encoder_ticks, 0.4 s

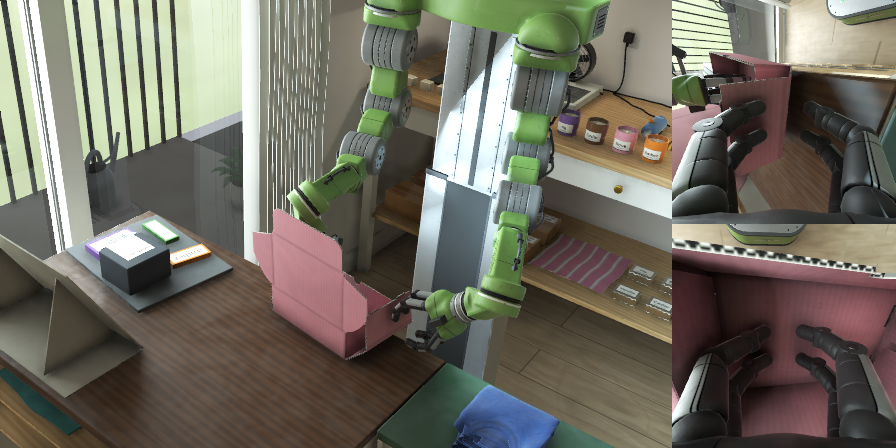R joints -14 -9 62 46 51 -119 -34, 506 -44 901, 0 18 -98, 0 98 18, 25, tips 18 -21 147, 18 21 147, -18 21 147, -18 -22 146. L joints 22 -3 67 27 98 -139 -53, 507 189 964, -2 -74 -67, 2 67 -74, 39, tips 19 28 146, 18 -27 147, -18 -28 146, -18 28 146. Torso joints 785. Base. Camera 1646 827 1968, -69 -51 -51, -62 79 5
1888,1945,2759,2572,2624,693,1661,25,18,-21,147,18,21,147,-18,21,147,-18,-22,146,2300,2019,2809,2356,3168,469,1450,39,19,28,146,18,-27,147,-18,-28,146,-18,28,146,785,0,0,2048

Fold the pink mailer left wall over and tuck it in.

1889,1941,2747,2576,2621,710,1650,32,18,-27,149,18,21,147,-18,21,147,-18,-21,146,2211,1940,2833,2442,3089,561,1470,40,19,29,146,18,-28,146,-18,-27,146,-18,28,146,785,0,0,2048
